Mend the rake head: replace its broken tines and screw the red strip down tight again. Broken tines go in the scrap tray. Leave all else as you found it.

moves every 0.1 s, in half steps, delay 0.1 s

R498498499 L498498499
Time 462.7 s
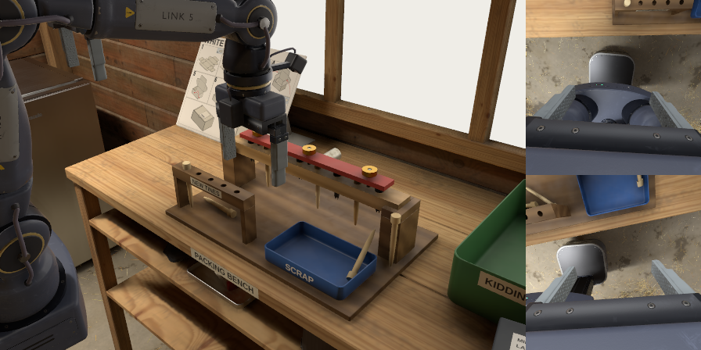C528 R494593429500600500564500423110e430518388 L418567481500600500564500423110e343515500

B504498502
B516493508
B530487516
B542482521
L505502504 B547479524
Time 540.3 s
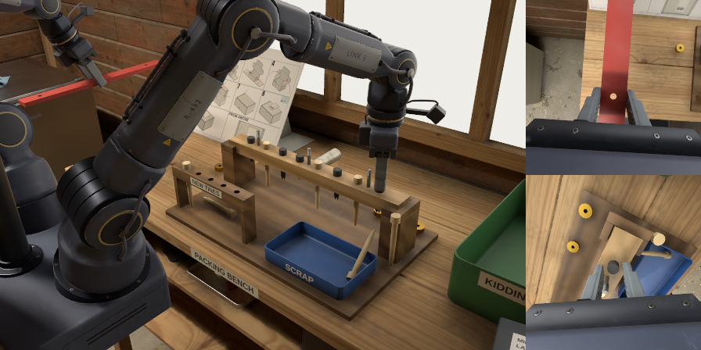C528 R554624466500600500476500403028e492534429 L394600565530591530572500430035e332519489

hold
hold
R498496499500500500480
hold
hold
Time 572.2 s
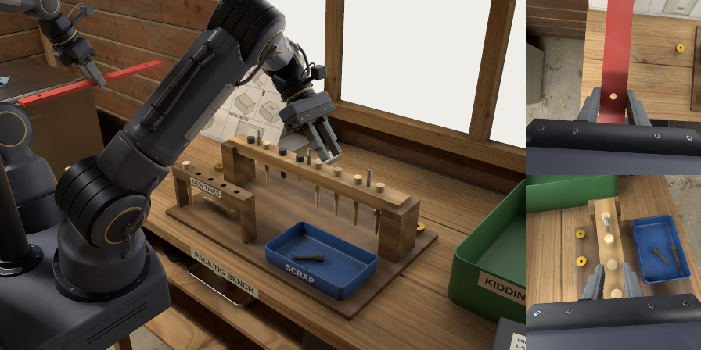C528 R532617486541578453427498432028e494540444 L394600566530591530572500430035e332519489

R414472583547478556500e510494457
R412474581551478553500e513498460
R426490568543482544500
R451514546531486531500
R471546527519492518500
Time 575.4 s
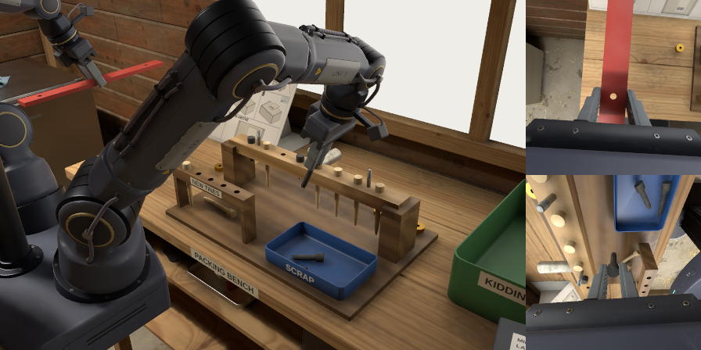C528 R523615469470591529434503425016e492537395 L394600565530591530572500430035e332520489

R526554418515506523500
R518568447
R507578475501500503500
R501564492500500500500
R499544497500500500512
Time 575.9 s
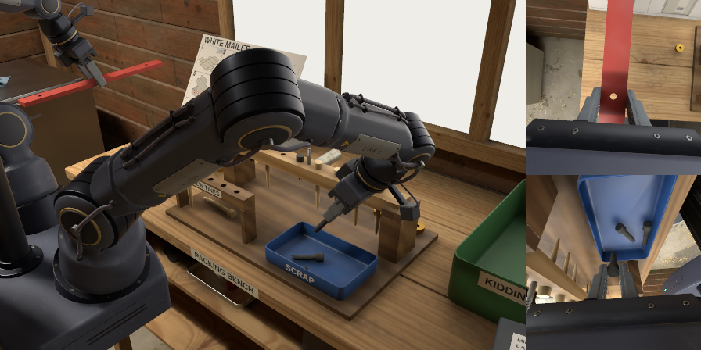C528 R529632451458582540431500428016e499548385 L394600565529591530572500430035e332519489

R498520499
hold
hold
hold
hold
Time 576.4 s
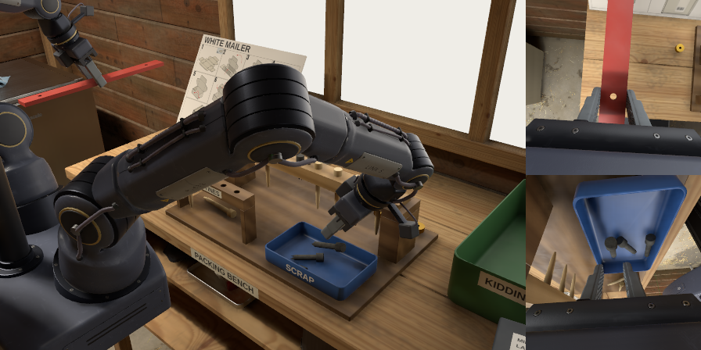C528 R529638451458582540431500428028e501551385 L394600565529591530572500430035e332519489

hold
hold
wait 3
R496498500
hold
R498498499
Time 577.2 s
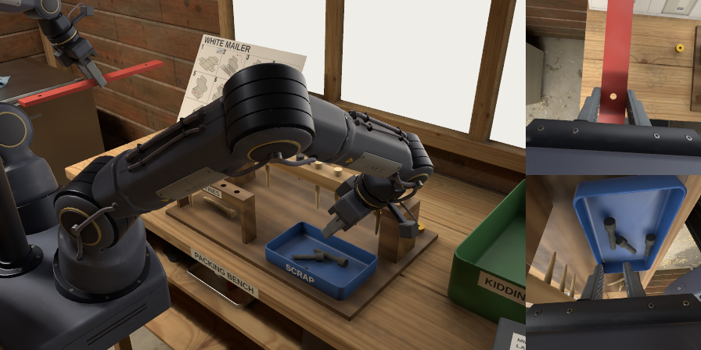C528 R529638451458582540431500428028e501551385 L394600565529591530572500430035e332519489

hold
R498496499
R498484499
R496466500e489486496
R490450505
R481442512499500497500
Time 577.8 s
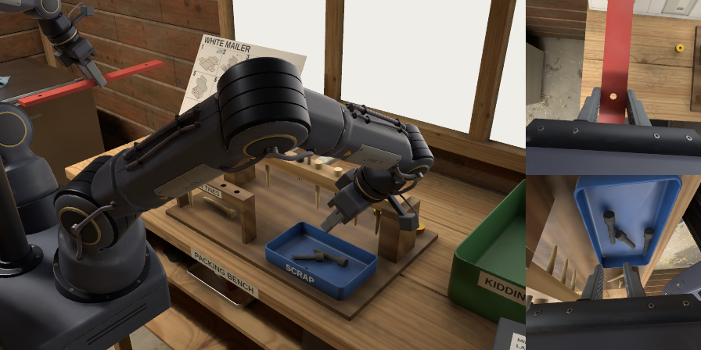C528 R528633452458582540431500428028e499549385 L394600565529591530572500430035e332519489

R457456529495498492500
R431478547490496486500
R414488560487496482500e461450530
R406490563487494482500e462454533
R406490563487494482500e469460538
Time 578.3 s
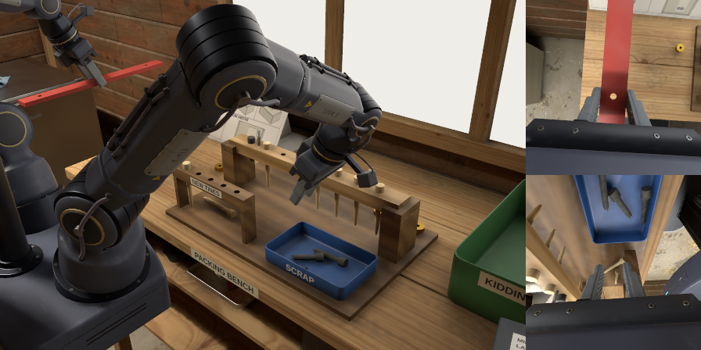C528 R512625463467589532433502426028e490537390 L394600565529591530572500430035e332519489

R405490565487494482500e476466542
R407490566487494482500e486476544
R408490564487496484500e495486549
R406488563487496484500e504492557
R405488565485494484500e512496571
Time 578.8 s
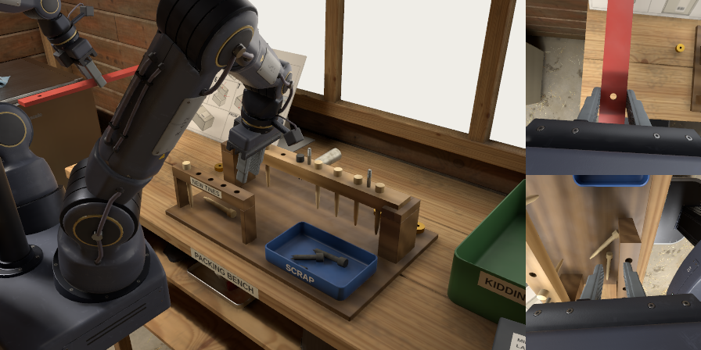C528 R487623481481597518438503422028e485529402 L394600565529591530572500430035e332519489

R405488565485494484500e513502586
R408488564487494484500e509506595
R409488562487494484500e502508603
R420490556488496485500e493508600
R438492541491496490500
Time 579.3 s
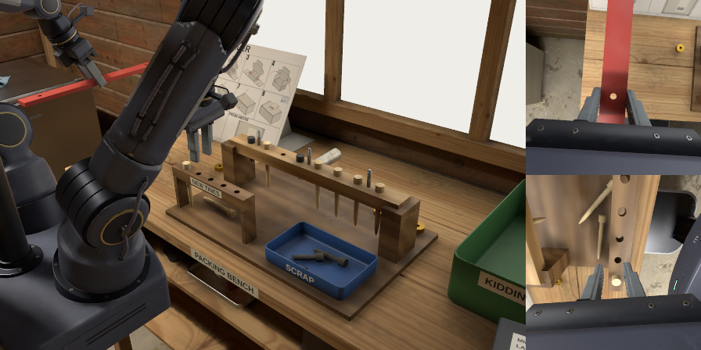C528 R462620499496600504443501418028e487529426 L394600566529591530572500430035e332520489

R461494524496498494500
R482498508
hold
hold
hold
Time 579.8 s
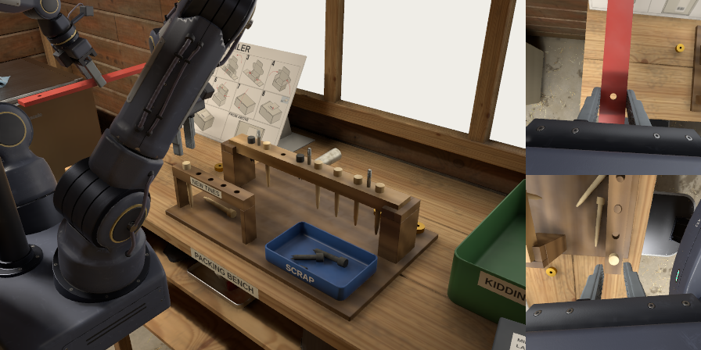C528 R455620504501600500443501418028e485530438 L394600566530591530572500430035e332519489

hold
hold
R501498496
hold
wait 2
R499510497
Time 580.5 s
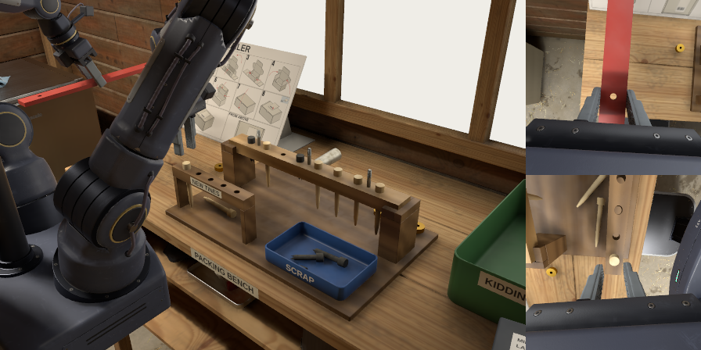C528 R455620504500600500444501417028e485530438 L394600566530591530572500430035e332519489

R498520495500498500500
R498530495
R499538497
R499534497
R500522496
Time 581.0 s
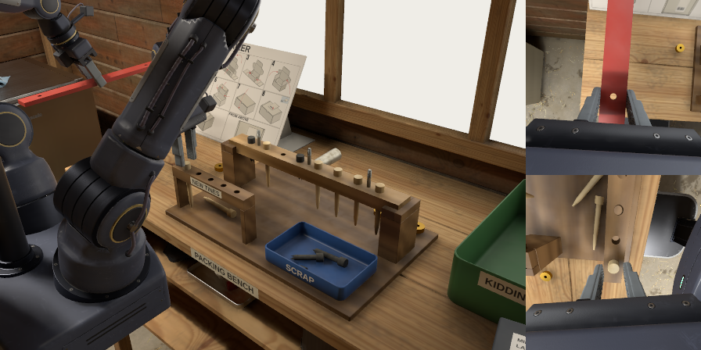C528 R455627504500600500444500417028e486532441 L394600566530591530572500430035e332519489

R501510496500500500500
R501502498
hold
R499498497500500500480
hold
hold
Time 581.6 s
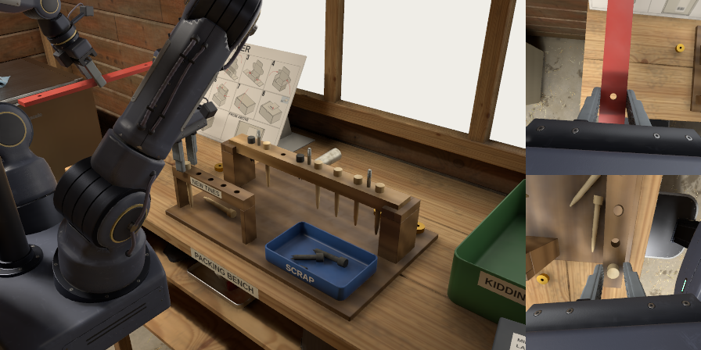C528 R455629503500600500444500417028e486533442 L394600566530591530572500430035e332519489

hold
hold
hold
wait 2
R501484498e504500495
R501466498e501494485
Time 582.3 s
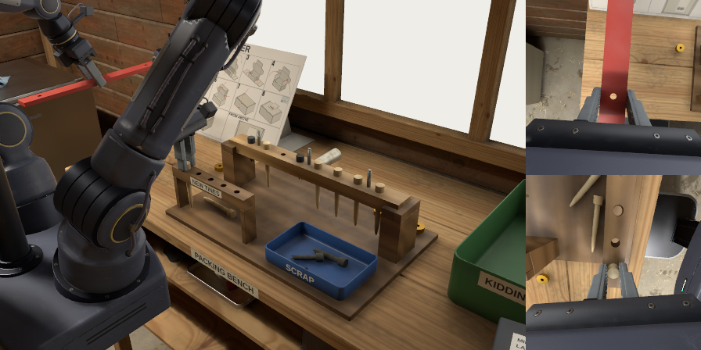C528 R455629503500600500444500417016e486533442 L394600566530591530572500430035e332519489

R498436499e491484473
R498412499e483478464
R499394497e479474460
R501394496e480478467
R509412499
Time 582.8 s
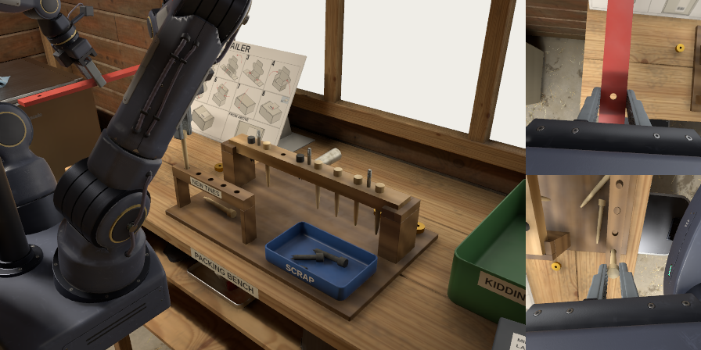C528 R455607504500600500444500417016e483528434 L394600566530591530572500430035e332519489

R525436501
R554468503
R585488508
R605500509
R614502510e530522498
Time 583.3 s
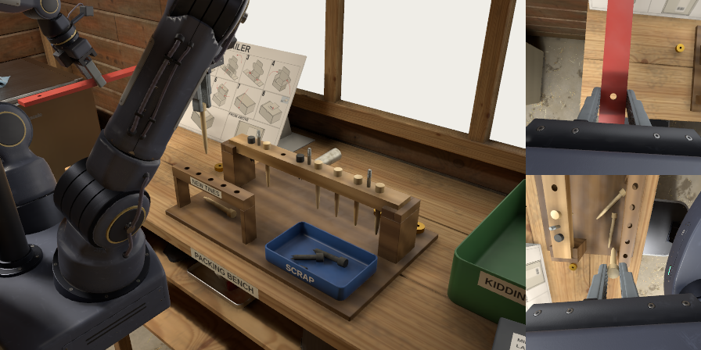C528 R470596505500600500444500417016e483527429 L394600566530591530572500430035e332519489

R616502509e533526504
R612502509e531524509
R605500509e529524513
R593500507
R568502506
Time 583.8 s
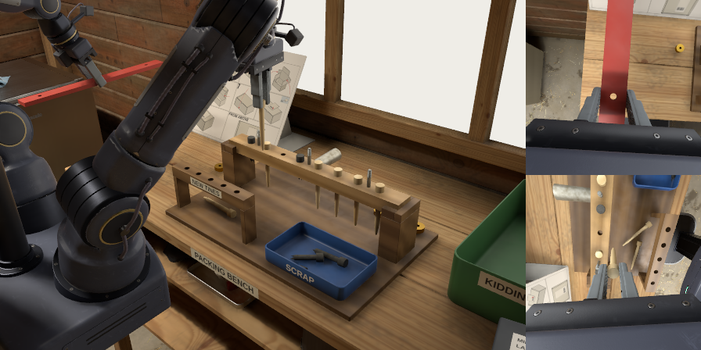C528 R501596508499600500444499417016e491533430 L394600566530591530572500430035e332519489

R542500503
R519498501
hold
hold
hold
hold
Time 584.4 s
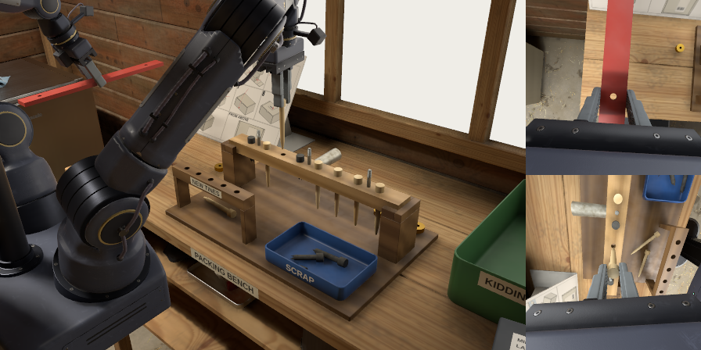C528 R509597509500600500444500417016e494536432 L394600566530591530572500430035e332519489

R500512496
R500526496
R500540496
R499550497
R499562497e516518504
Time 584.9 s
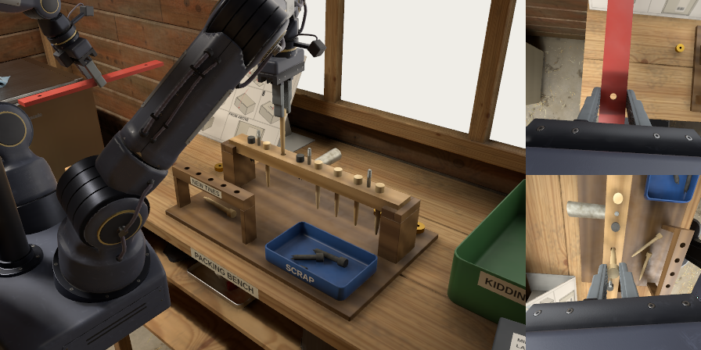C528 R509604509500600500444500417016e495537432 L394600566530591530572500430035e332519489

R499570497e519522505
R499572497e519522507
R498566499e515520510
R499552497e514516509
R499530497500500500510e509510505
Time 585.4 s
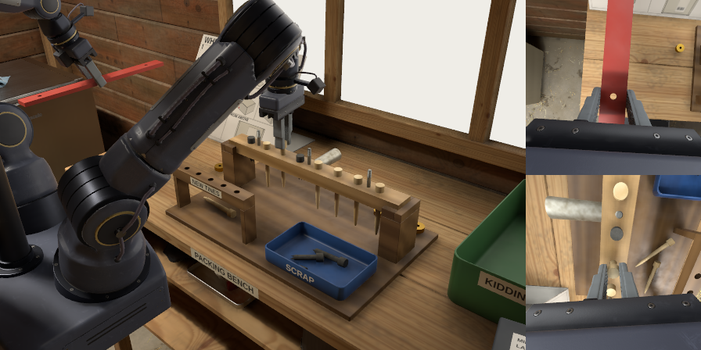C528 R509622509500600500444500417016e499542434 L394600566530591530572500430035e332520489

R499514497500500500509
hold
hold
hold
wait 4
R500486500
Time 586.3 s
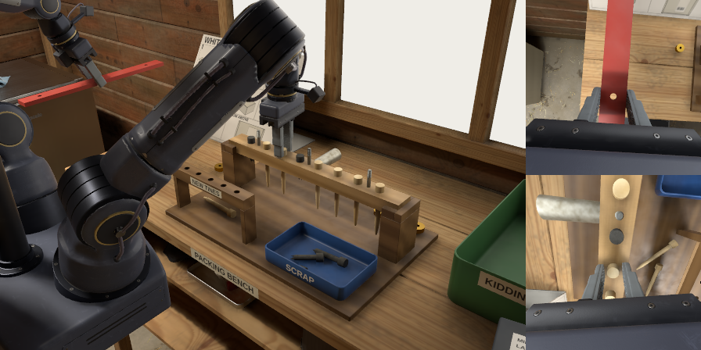C528 R509625509500600500444500417025e500544434 L394600566530591530572500430035e332519489

R501472498501500498503
R508458490
R516452480
R529452468
R537464463
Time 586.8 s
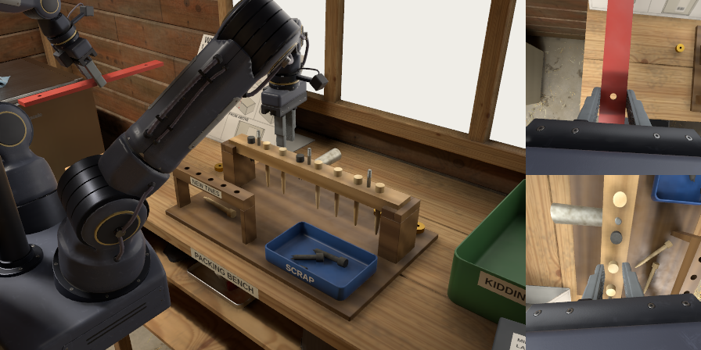C528 R511617507501600500444500417028e498540432 L394600566530591530572500430035e332519489

R531492467
R520524480502500501500e512512485
R510546491e517518495
R501552496e515518506
R499542497e512514507
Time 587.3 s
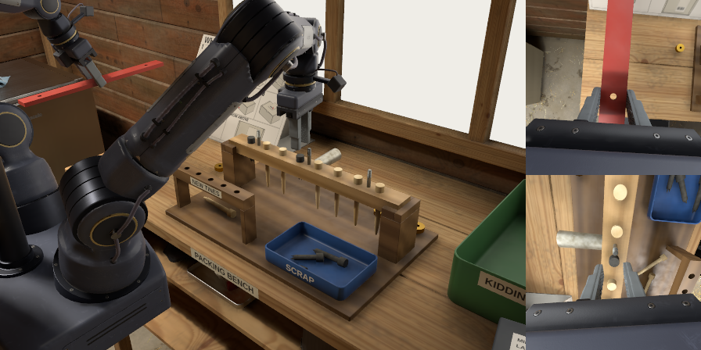C528 R518619500500600501444501417028e500541426 L394600565529591530572500430035e332520489

R499528497
R499514497
hold
hold
R498498499500500500480
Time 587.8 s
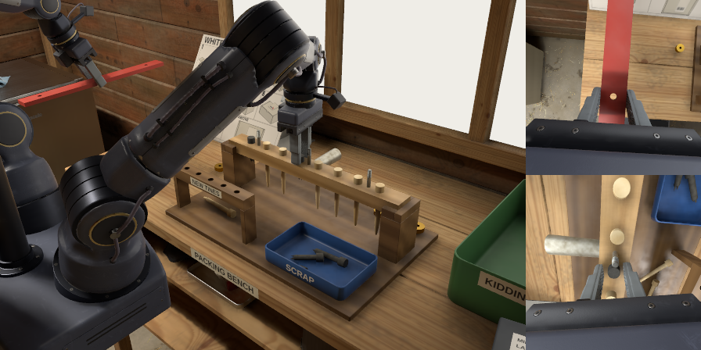C528 R518626500500600501444501417028e501543427 L394600566530591530572500430035e332519489

hold
hold
hold
hold
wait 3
R499484497
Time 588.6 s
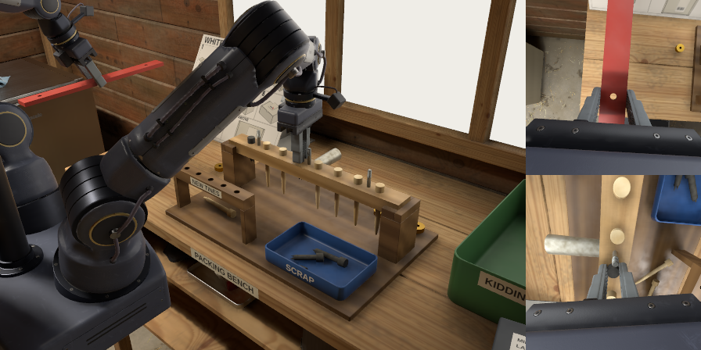C528 R518626500500600501444501417016e501543427 L394600566530591530572500430035e332519489

R499464497
R498434499
R498410499
R497398497e479478492
R499402491e483482489
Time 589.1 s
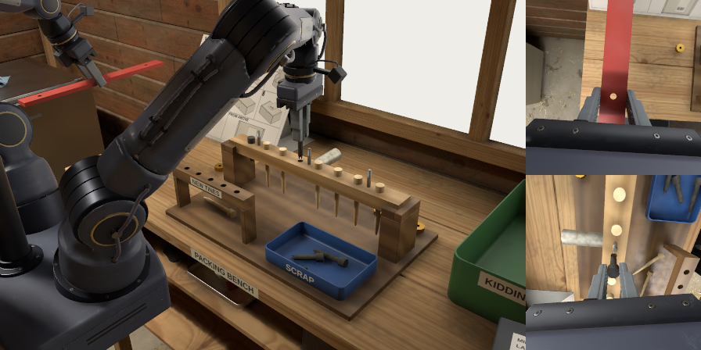C528 R518607500500600501444501417016e497537425 L394600566530591530572500430035e332519489

R504434472504500508500
R505468451510498519500
R509502424516496527500
R511524406518496532500
R512530398521496536500
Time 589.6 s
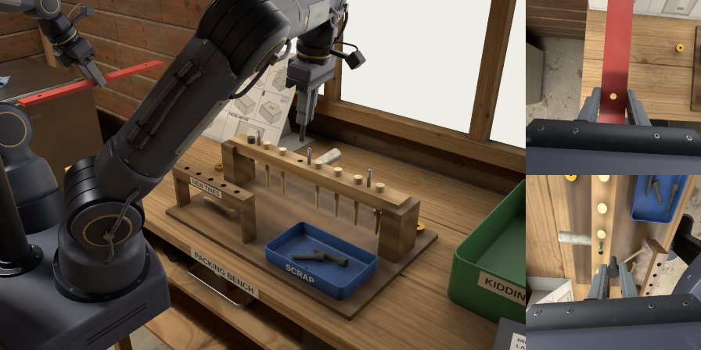C528 R520600487485598509446500416016e494535414 L394600565530591530572500430035e332519489

R514532394522496538500
R514532394522496538500e507526430
R514532394523494536500e516536433
R512538400524494539500e527550440
R510548405525496541500
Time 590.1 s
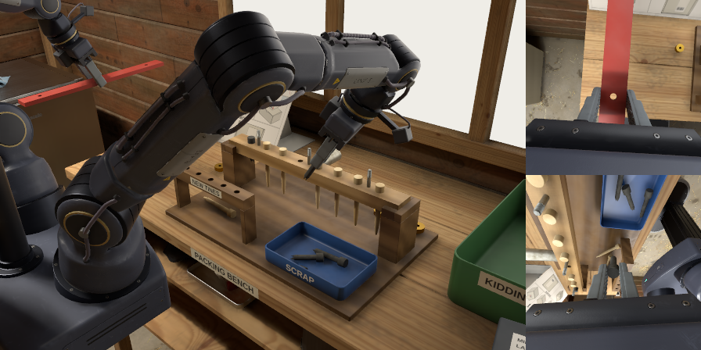C528 R523608459452583528450500413016e495539394 L394600565530591530572500430035e332519489

R509572424517496528500
R508592450
R503602474
R498594493e527550491
R498570499
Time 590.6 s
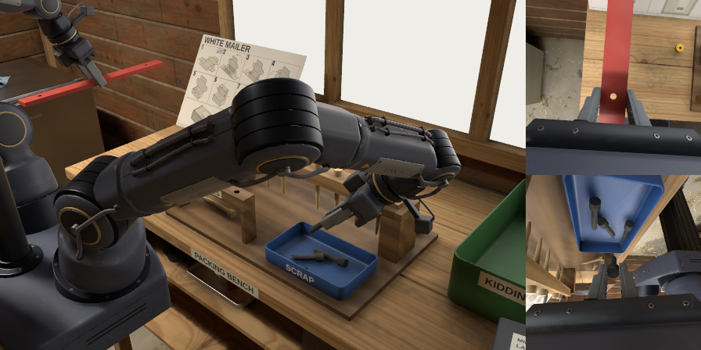C528 R526631445438570535452501412016e503555384 L394600565529591530572500430035e332519489

R498544499498502499512
R498518499
R498504499501500498500
hold
hold
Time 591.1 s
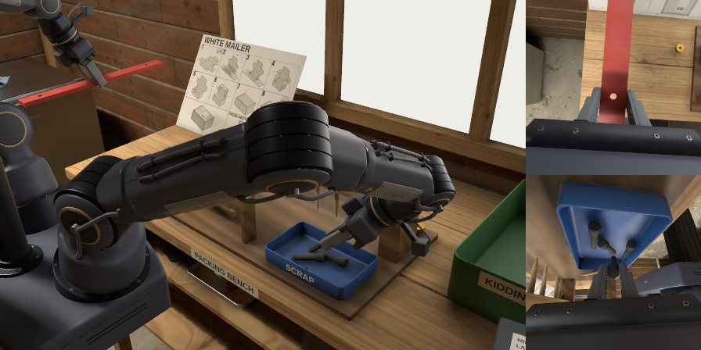C528 R526640444439571535451501413022e506561383 L394600565529591530572500430035e332519489

R497496501500500500500
hold
R498498499
hold
hold
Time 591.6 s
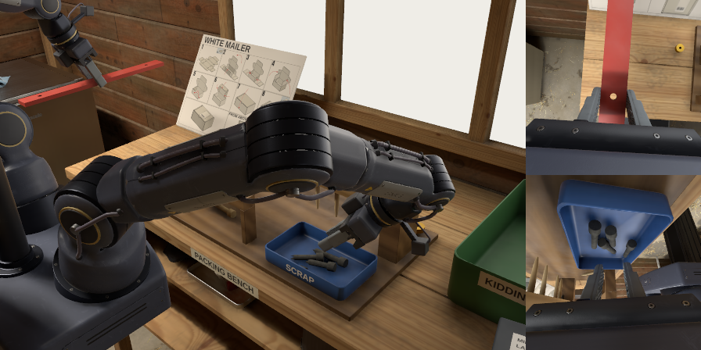C528 R526640445438571535452501413028e506561383 L394600565529591530572500430035e332519489

hold
hold
hold
R497498501
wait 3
R496484499500500500504
R496470500
R491464507501498498500
R486468514502494494500
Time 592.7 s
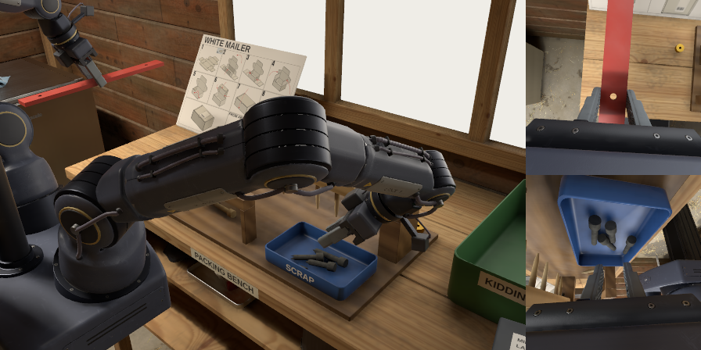C528 R525637445438571535451501413028e505559384 L394600565529591530572500430035e332519489

R478486526509482482500
R471502538517466470500
R455514558522450459500e494484511
R444520575522438453500e499484521
R436522585521428448500e506484536
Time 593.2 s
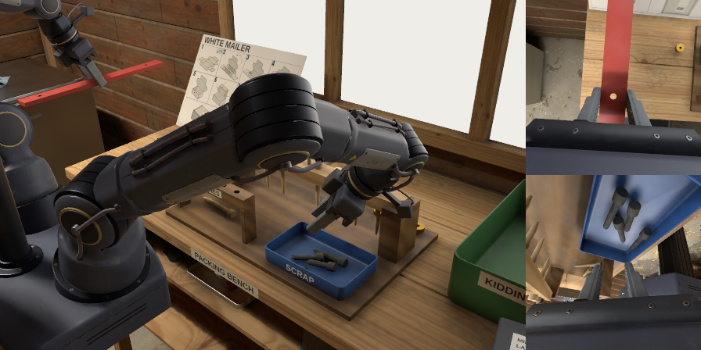C528 R519635454447579529476518405032e503553386 L394600565529591530572500430035e332519489

R436520587519424449500e512486549
R434520586516420452500e518492566
R436522585510418457500e523498583
R436522585505416459500e523504600
R437520583501416462500e518510613
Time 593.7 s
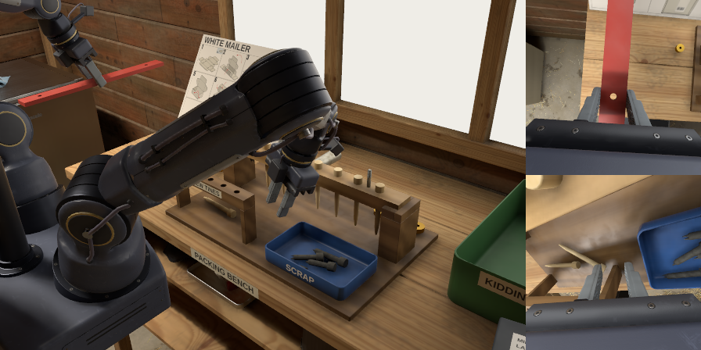C528 R502641478472595512556526421032e507551402 L394600565529591530572500430035e332519489

R441516578495420466500e511514619
R446514572491428471500
R462510552494450483500
R476506531495466490500
R490502511498484495500
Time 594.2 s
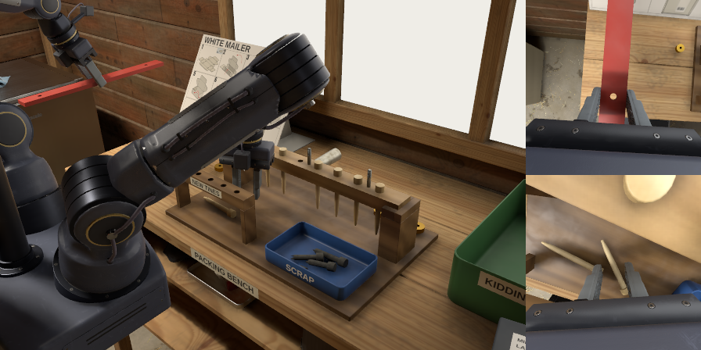C528 R487646498497600497597502477032e509555432 L394600566529591530572500430035e332519489

hold
hold
hold
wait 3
R501500498
hold
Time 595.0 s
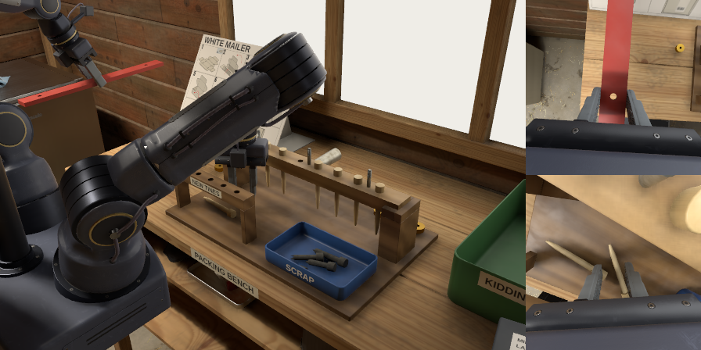C528 R486647500499600495599500484032e508555435 L394600566530591530572500430035e332519489

hold
R499498497
R499500497
R499508497
R499520497
R500530500
R501536498
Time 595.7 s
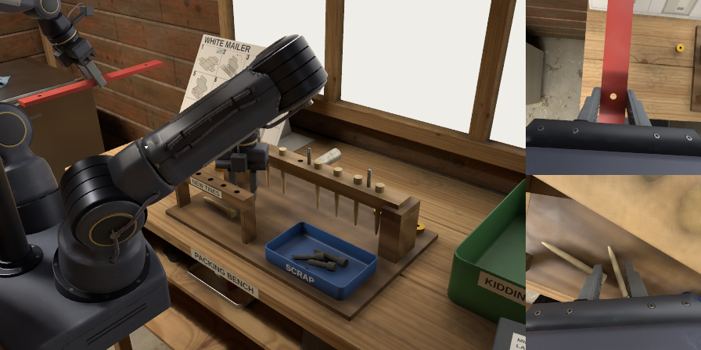C528 R486650500499600495599500484032e509556436 L394600566530591530572500430035e332519489

R501532498e509524510
R499524497
R499512497
hold
hold
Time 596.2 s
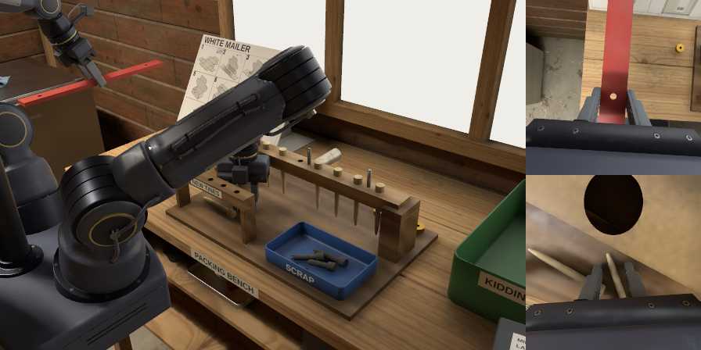C528 R486657500499600495599500484032e511561438 L394600566530591530572500430035e332520489

R500498500500500500468
hold
hold
hold
hold
hold
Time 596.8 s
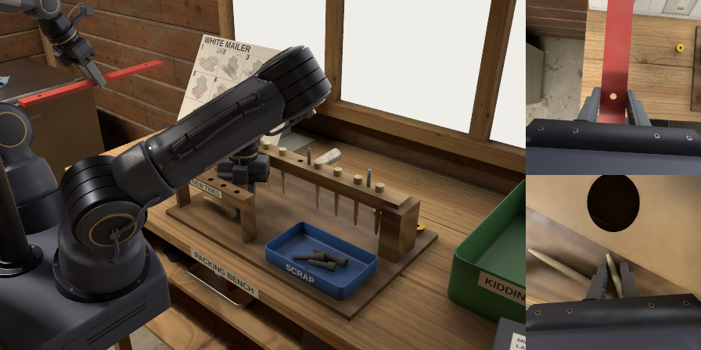C528 R486657500499600495599500484012e511561438 L394600566530591530572500430035e332520489

hold
hold
R499484497
R499468497
R499450497
R498442499500496500500
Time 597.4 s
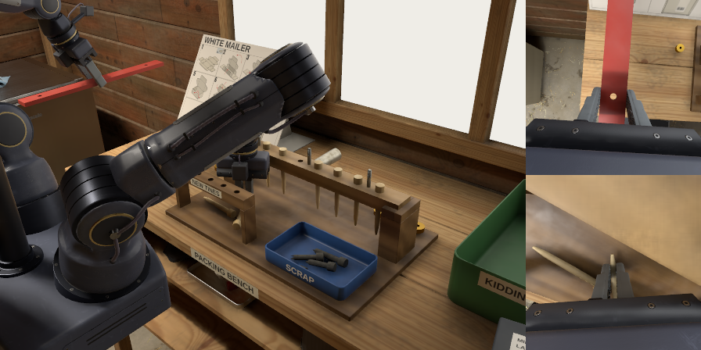C528 R486653500499600495599500483008e510559437 L394600566530591530572500430035e332520489

R500456500500482500500
R500478500500466500500e505502493
R501492498500456500500e508512496
R499494497500454500500e505510498
R496482499500472500500
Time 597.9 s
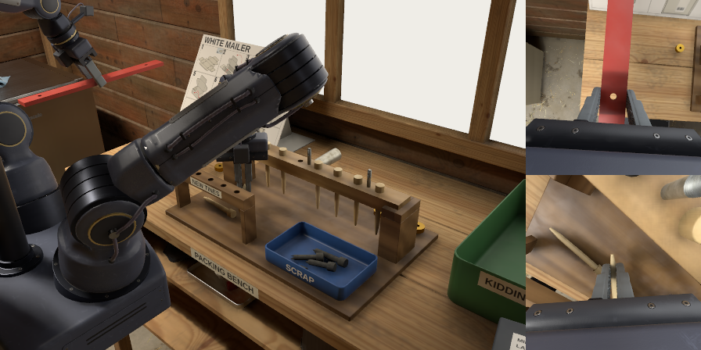C528 R486644500500600495600500506008e509555434 L394600566530591530572500430035e332519489

R493466506
R480460525500502500500
R465460542500506500500
R456472554500510500500
R452482561500510500500e482508566
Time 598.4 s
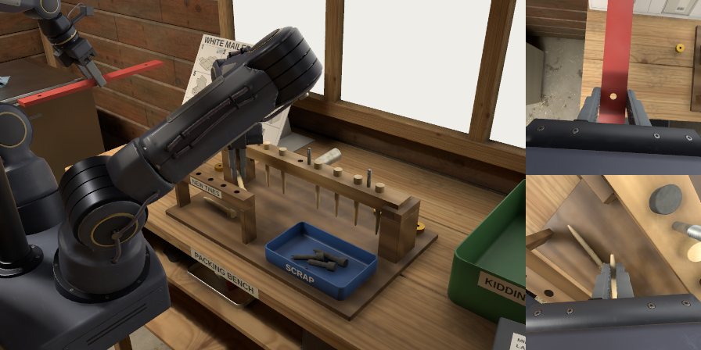C528 R482636505500600495599500516008e506553438 L394600565530591530572500430035e332520489

R451490563500510500500e481516570
R451496563503514499500e477514568
R452506559503530499500e472512564
R455514558502552501500e468512563
R456524554502578501500e466512558
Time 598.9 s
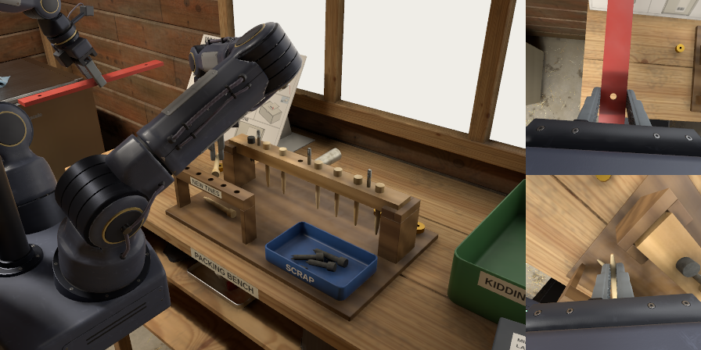C528 R469634523500600495600500500008e500556456 L394600566530591530572500430035e332519489

R460530549502598501500e465510553
R459538547500608500500e464512551
R459542542499610502500e465514549
R470542534499600502500e471514538
R483540523499582502500e479514528
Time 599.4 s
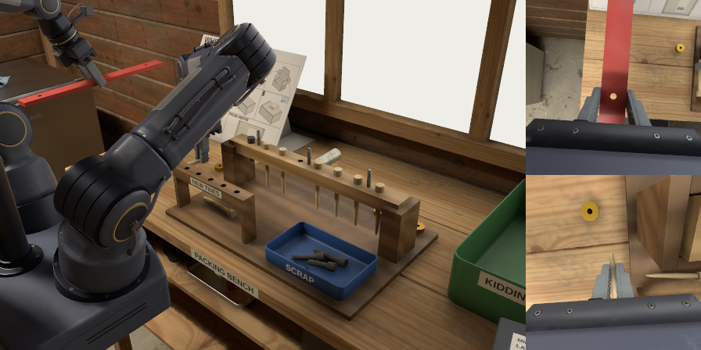C528 R458644537497600497562499422008e490559471 L394600566530591530572500430035e332519489

R487550517500550500500
R491558512502516501500
R494552504
R498534499502500501520
R499514497
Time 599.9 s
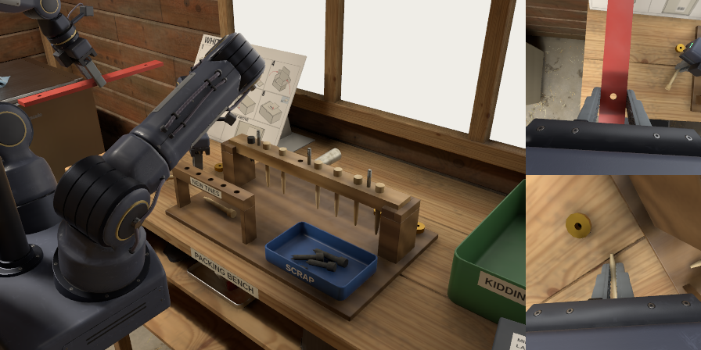C528 R455658542495600498527500404008e486565478 L394600566530591530572500430035e332519489

hold
hold
hold
hold
hold
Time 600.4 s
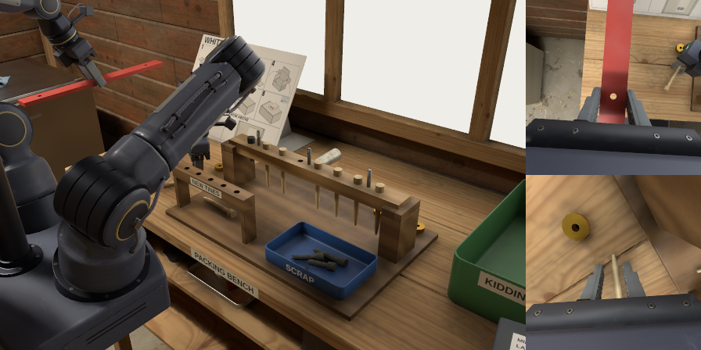C528 R454660542495600499527500404028e486566479 L394600566530591530572500430035e332519489

hold
hold
R501484498500500500503
R501470498501500498500
R493464495502500494500
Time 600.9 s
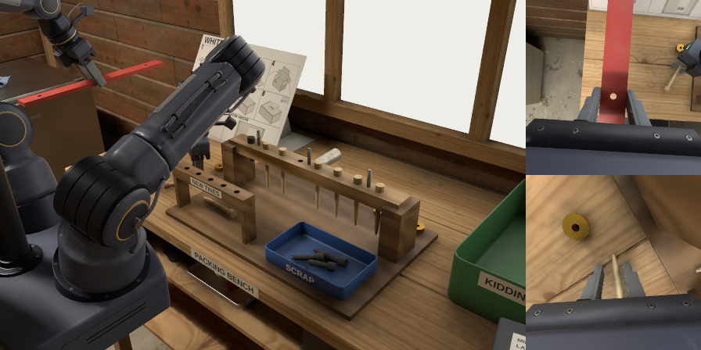C528 R455659542495600498527500404028e486566478 L394600566530591530572500430035e332519489

R486466493502500488500
R474474488509500465500e445452510
R461484485516500440500e398440526
R445486482522498425500e351444539
R441482480524498419500e326466542
